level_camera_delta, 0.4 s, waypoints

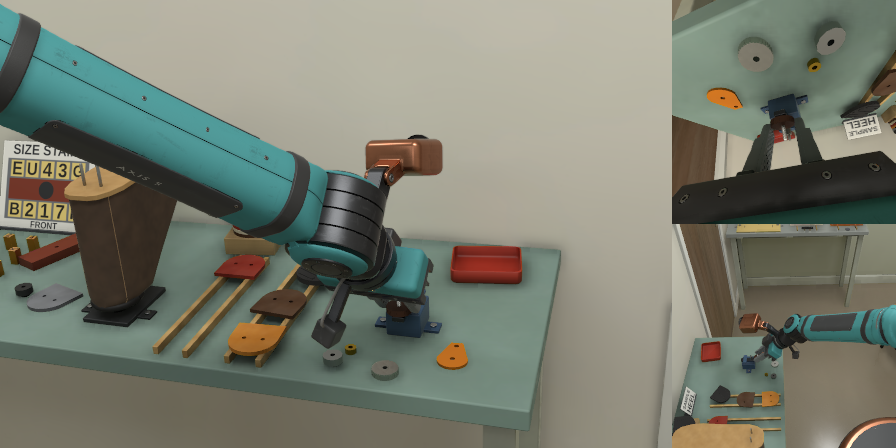R 41 474 862, 28 72 63, -91 0 40, 28. Camera 534, -3 40 92, 100 7 0

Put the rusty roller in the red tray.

R500472501500500500472
